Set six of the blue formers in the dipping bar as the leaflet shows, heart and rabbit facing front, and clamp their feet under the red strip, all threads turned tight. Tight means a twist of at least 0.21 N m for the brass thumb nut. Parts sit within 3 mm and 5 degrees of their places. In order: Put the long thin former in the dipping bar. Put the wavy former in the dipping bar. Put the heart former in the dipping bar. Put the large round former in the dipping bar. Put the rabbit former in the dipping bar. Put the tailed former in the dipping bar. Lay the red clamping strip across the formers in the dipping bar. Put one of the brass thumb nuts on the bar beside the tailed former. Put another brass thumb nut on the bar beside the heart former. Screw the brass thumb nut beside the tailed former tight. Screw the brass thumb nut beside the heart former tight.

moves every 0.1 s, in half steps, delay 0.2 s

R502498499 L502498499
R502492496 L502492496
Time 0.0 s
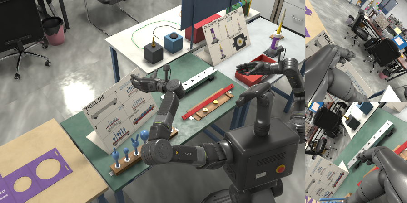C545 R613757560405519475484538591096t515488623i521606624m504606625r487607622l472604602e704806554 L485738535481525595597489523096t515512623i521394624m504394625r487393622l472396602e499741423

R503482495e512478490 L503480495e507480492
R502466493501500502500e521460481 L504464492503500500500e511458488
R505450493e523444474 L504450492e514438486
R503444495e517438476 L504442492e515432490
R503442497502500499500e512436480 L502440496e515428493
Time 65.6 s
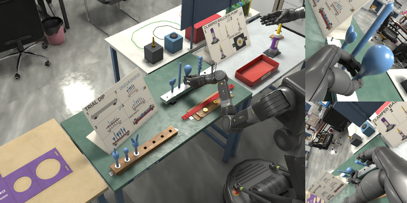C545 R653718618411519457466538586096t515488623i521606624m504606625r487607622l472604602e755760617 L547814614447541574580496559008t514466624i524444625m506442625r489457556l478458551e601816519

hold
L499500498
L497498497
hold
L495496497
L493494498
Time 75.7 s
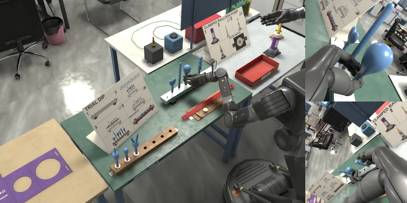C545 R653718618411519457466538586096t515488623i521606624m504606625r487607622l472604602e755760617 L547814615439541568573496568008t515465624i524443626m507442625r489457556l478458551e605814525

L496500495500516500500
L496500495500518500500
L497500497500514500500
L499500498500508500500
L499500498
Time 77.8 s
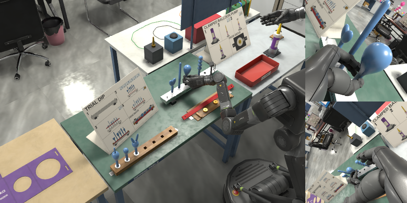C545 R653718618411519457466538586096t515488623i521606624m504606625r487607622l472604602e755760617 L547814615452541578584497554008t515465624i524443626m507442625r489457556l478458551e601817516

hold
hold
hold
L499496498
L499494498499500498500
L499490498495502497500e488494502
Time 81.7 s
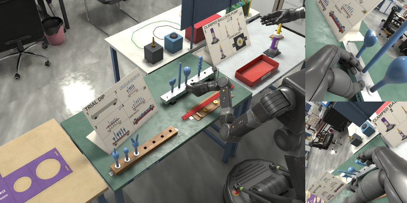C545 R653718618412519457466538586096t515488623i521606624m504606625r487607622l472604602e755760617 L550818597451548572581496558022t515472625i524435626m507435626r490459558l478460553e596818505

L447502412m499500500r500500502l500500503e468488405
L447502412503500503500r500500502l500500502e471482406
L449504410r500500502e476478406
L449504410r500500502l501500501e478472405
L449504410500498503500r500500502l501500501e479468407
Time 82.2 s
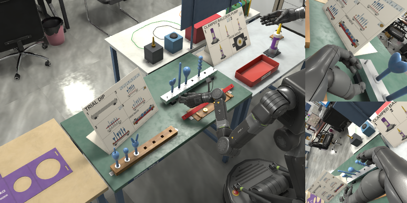C545 R653718618412519457466538586096t515488623i521606624m504606625r487607622l472604602e755760617 L538819576450547573582497558027t515474625i524432626m506432626r490460564l478460558e590817482

L449502410e483462408
L447502412501500502500e486458409
L448502413501500502500l500501501e491452412
L448504413e507464420
L449502410e524472427
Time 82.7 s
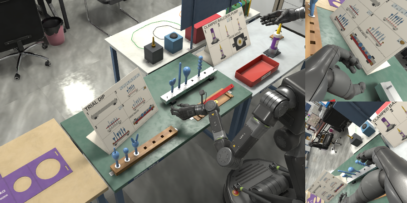C545 R653718618412519457466538586096t515488623i521606624m504606625r487607622l472604602e755760617 L526820554450545573582497558027t515474625i524432626m506432626r490460566l479460559e585809460

L449504410501500502500e530476432
L450502412e538484442
L449504410
L449506410501498502500
L448502413e527478458
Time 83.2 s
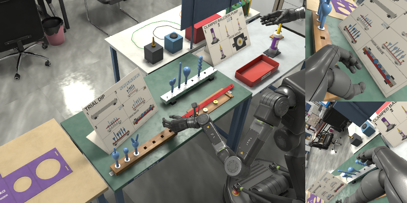C545 R653718618412519457466538586096t515488623i521606624m504606625r487607622l472604602e755760617 L514821532449544574582498557027t515474625i524432626m506432626r490460566l478461560e590801442

L448504413501498504500e532488467
L448502413e526484469
L449504410e516476469
L448502413501500502500e506470469
L448504413e503470472
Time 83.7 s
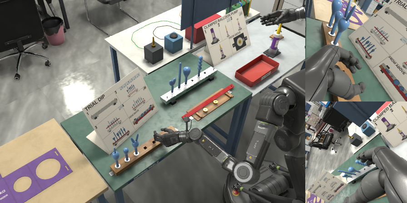C545 R653718617412519457466538586096t515488623i521606624m504606625r487607622l472604602e755760617 L501822511448543574582499558027t515474625i524432626m506432626r490460566l478461560e597796432

L450502415501500502500
L450502415e504484486
L450502415501500502500
L450502415
L457502427500498503500
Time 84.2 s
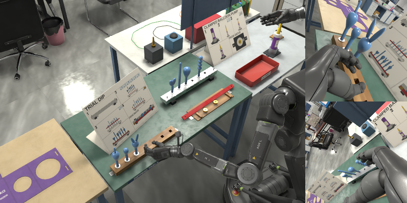C545 R653718617412519457466538586096t515488623i521606624m504606625r487607622l472604602e755760617 L489823489448542575582499557027t515474625i524432626m506432626r490460566l478461560e598790426

L467500442500498503500
L482500468
L493498488
hold
hold
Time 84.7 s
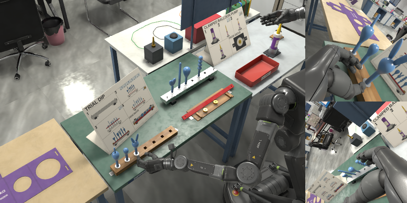C545 R653718617412519457466538586096t515488623i521606624m504606625r487607622l472604602e755760617 L481824475447540575582500558027t515474625i524432626m506432626r490460566l478461560e596786425

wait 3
L502498506
L503498507
hold
L501498504
hold
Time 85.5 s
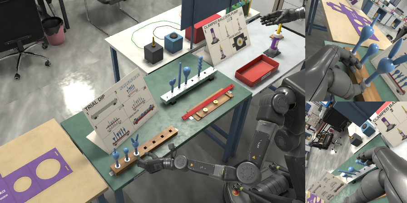C545 R653718617412519457466538586096t515488623i521606624m504606625r487607622l472604602e755760617 L481824475447540575582500558027t515474625i524432626m506432626r490460566l478461560e596787425

hold
L490500516
L480502529
L472504538
L472504535499500498500
L477502532
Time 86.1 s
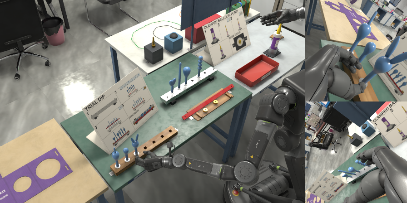C545 R653718617412519457466537586096t515488623i521606624m504606625r487607622l472604602e755760617 L478824479447540575582500558027t515474625i524432626m506432626r490460566l478461560e594788427

L483498527
L486500521
L488498520
L491498515
L496498508500500500500
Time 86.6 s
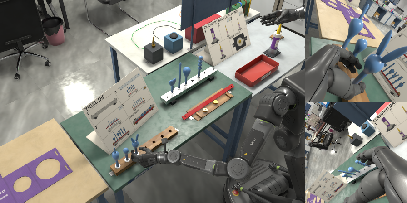C545 R653718617412519457466538586096t515488623i521606624m504606625r487607622l472604602e755760617 L473825485447541575582500558027t515474625i524432626m506432626r490460566l478461560e588789432

L500498503
Lt500497500i499505500m500504500
Lt500494500i499507500m500506500
Li500507500m500506500
Lt500495500i500507500m500506500
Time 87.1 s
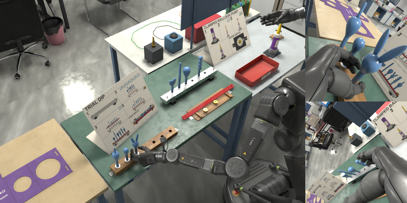C545 R653718617412519457466538586096t515488623i521606624m504606625r487607622l472604602e755760617 L472825486447541575582500558024t515473625i524434626m506434626r490460566l478461560e587789433

Lt500495500i500507500m500506500
Lt500495500i500507500m500506500
Lt500498499i500503499m500502499
Lt501492497i499505497m500504497r500500499l501499499
Lt501485494i498507496m500506496r500500497l501500497
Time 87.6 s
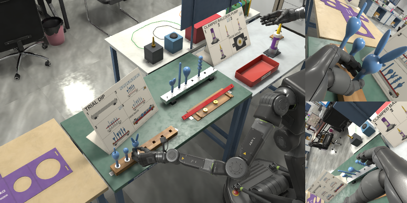C545 R653718617412519457466538586096t515488623i521606624m504606625r487607622l472604602e755760617 L472825486447541575582500558010t515468625i524443627m506442627r490460566l478461560e587789433

Lt502481493i498508496m500508496l501500497
L501496502t502483494i498508497r500500497l501500497
L503486503r500500497l501500497
L503472503e493474485
L503460503r500500497l500500498
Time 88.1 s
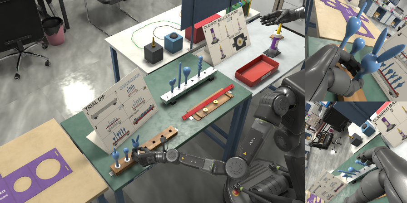C545 R653718617412519457466538586096t515488623i521606624m504606625r487607622l472604602e755760617 L472825486447541575582500558008t515466624i524444625m507442625r490460562l479461556e587789433

L504456505
L515454519r500499497l500499498
L530454540
L552468568
L569482586499500498500r500499498l500499499e514522504
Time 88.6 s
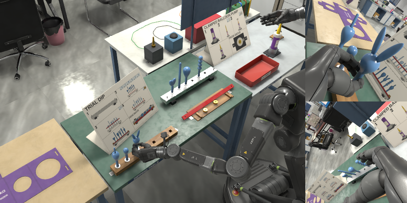C545 R653718617412519457466538586096t515488623i521606624m504606625r487607622l472604602e755760617 L474816488447541575582500558008t515466624i523444625m507442625r490459558l479460553e586783429

L579492598e513530513
L578494601e508532519
L577496600r499499499l500499499e504538527
L577496600e498540532
L578494601499500498500e494540538
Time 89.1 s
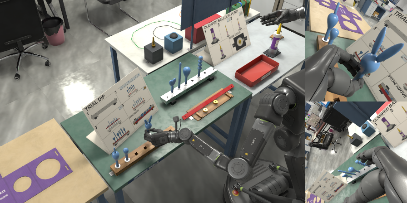C545 R653718617411519457467538586096t515488623i521606624m504606625r487607622l472604602e755760617 L490813509447542574581500558008t515466624i523444625m507442625r490458556l478459552e589788431

L578494601e491540546
L580494600e490540554
L580496600e490544562
L579496598499500498500e492548570
L577496600e495550581
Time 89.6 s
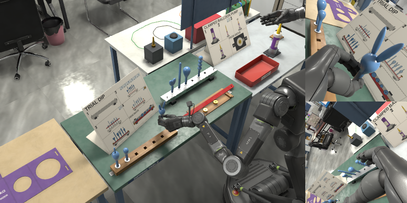C545 R653718618412519457466538586096t515488623i521606624m504606625r487607622l472604602e755760617 L508812533447542574581499559008t515466624i523444625m507442625r490458556l478458551e587798441

L578494601e502552588
L577494600499502498500e508550593
L580496600e516548600
L578496597e520544602
L579496598e527540607
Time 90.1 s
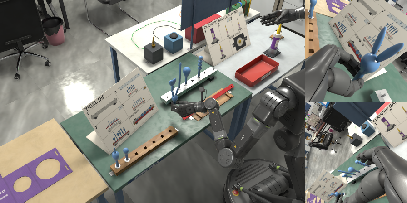C545 R653718618411519457467538586096t515488623i521606624m504606625r487607622l472604602e755760617 L527812557448544573581499559008t515466624i523444625m507442625r490458556l478458551e587810460

L578496597499500498500e529532607
L579494598e535524608
L579494598e538518608
L578496597e541512606
L578496597e544504603
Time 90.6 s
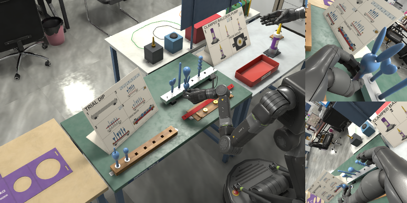C545 R653718618412519457466538586096t515488623i521606624m504606625r487607622l472604602e755760617 L545811581448545573581499559008t515466624i523444625m507442625r490458556l478458551e593819486

L570496597499500498500e543494601
L562498599e542486600
L538500590e529482587
L518502577e519480569
L497504567e508478558
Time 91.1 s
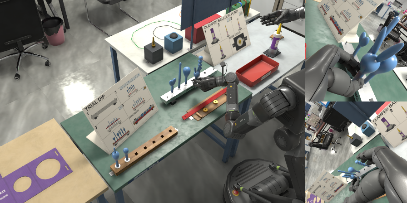C545 R653718618411519457466538586096t515488623i521606624m504606625r487607622l472604602e755760617 L562811605448546572581499559008t515466624i523444625m507442625r490458556l478458551e603819511

L489506560e503476552
L480506552
L479504545
L484502525
hold
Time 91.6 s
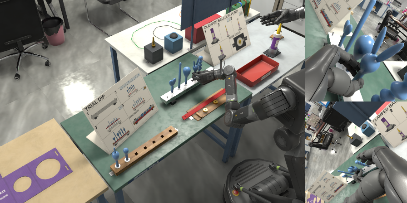C545 R653719618411519457467538586096t515488623i521606624m504606625r487607622l472604602e755760617 L560812621448546572581499559008t515466624i523444625m507442625r490458556l478458551e605814526

hold
hold
hold
hold
L499498496
L498498494i499507498r500499500
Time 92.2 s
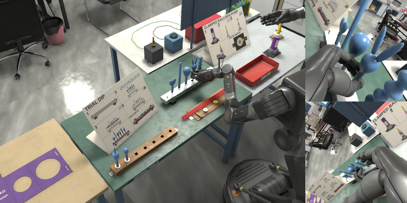C545 R653718618411519457466538586096t515488623i521606624m504606625r487607622l472604602e755760617 L559813623448546572581499559008t515466624i523444625m507442625r490458556l478458551e605812528

hold
L499496496
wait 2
L499498498
L497502500500498503500
L496506501498498507500
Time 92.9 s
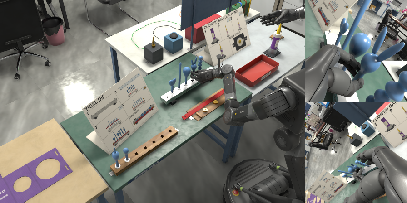C545 R653719618411519457466538586096t515488623i521606624m504606625r487607622l472604602e755760617 L559813623448546572581499559008t516466624i524443626m507442625r490457556l478458551e605812528

L497506503498498507500
hold
L499502498
L499506496
L499510496
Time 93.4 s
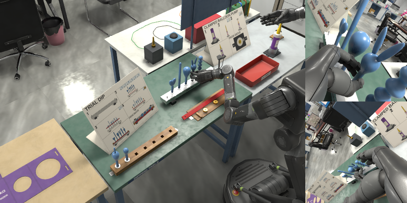C545 R653719618411519457466538586096t515488623i521606624m504606625r487607622l472604602e755760617 L558814624446545571580503560008t516466624i524443626m507442625r490457556l478458551e605812529

L499510496
L499512498
L499510498
L499510498
L500508497
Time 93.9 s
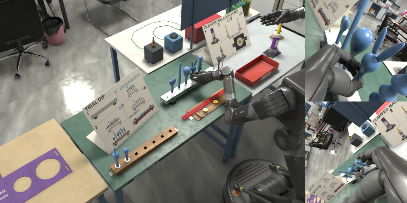C545 R653719618411519457466538586096t515488623i521606624m504606625r487607622l472604602e755760617 L558817624446545571580502560008t516466624i524443626m507442625r490457556l478458551e605812528

L500510497
L500508497
L497508497
hold
hold
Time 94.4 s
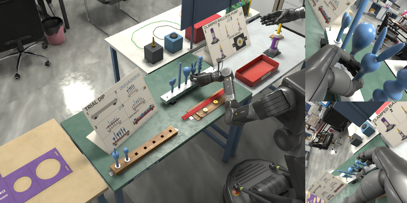C545 R653719618411519457466538586096t515488623i521606624m504606625r487607622l472604602e755760617 L558820624446545571580503560008t516466624i524443626m507442625r490457556l478458551e606813528

L500500497
L501500494t501493498i499503499m499504498
L504500492t500501500i500499500m499500500
L509498485m500499500
L516496472t499501500i500499500m501498500
L520494445t499502500i500498500m501498500e498524456
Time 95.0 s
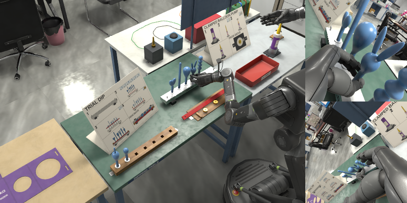C545 R653719618411519457466538586096t515488623i521606624m504606625r487607622l472604602e755760617 L558820623446544571580502560010t516467624i524442626m506441625r490457556l478458551e606813528

L519490421t500503500i500497500m500496500e493530434
L496494408t500507500i500491500m500492500r500502504l500502504e483528421
L470496409t500505500r500501503l500501503e473522419
L448500413m500496500r500502506l501502505e466514419
L444500417503498500500r500500504l501500503e465508421
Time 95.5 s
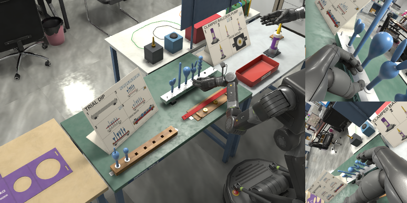C545 R653718618412519457466538586096t515488623i521606624m504606625r487607622l472604602e755760617 L562819610446545571580502560019t516471624i524437626m507436625r490458557l478459552e605818516

L442500418m499500500r500500504l500500503e466502419
L442502418r500500502l500500502e465498418
L441502417r500500502
L442502418r500500502l500500501
L442502415l500500501
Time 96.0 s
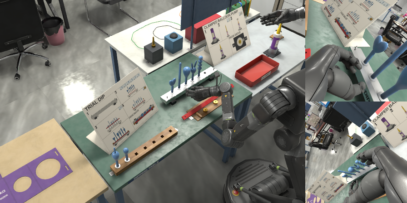C545 R653718618412519457466538586096t515488623i521606624m504606625r487607622l472604602e755760617 L549820590445544571580502560027t515474624i524432626m506432625r490459564l478460557e597820496

L444502417r500501501e470478414
L442500418r500501501e468472415
L442500418e471468416
L442502418l501501501e477466416
L442502418503498500500e481462418
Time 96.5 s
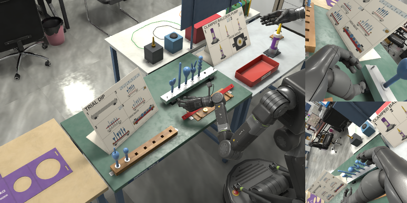C545 R653718618412519457466538586096t515488623i521606624m504606625r487607622l472604602e755760617 L536820570445544571580502560027t515474624i524432626m506432625r490460566l478460559e590816475

L443500420e483460421
L443502420e490460426
L443502420e510474433
L443502420e520480438
L444502417e532490447
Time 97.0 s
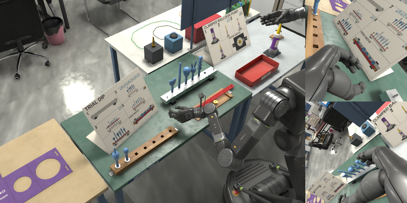C545 R653718618412519457466538586096t515488623i521606624m504606625r487607622l472604602e755760617 L522821550445543572579501561027t515474624i524432626m506432625r490460566l479461560e586807456

L442500418e526482449
L443502420
L443500420e523484461
L445502419501498502500e521486465
L445502419
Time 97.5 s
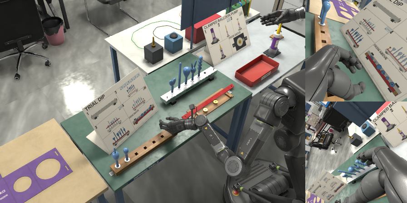C545 R653718618412519457466538586096t515488623i521606624m504606625r487607622l472604602e755760617 L509821530445543572580501561027t515474624i524432626m506432625r490460566l479461560e591802442

L443500420
L443500420
L442502418e495466471
L443502420502498499500e497476480
L442500421e499484486
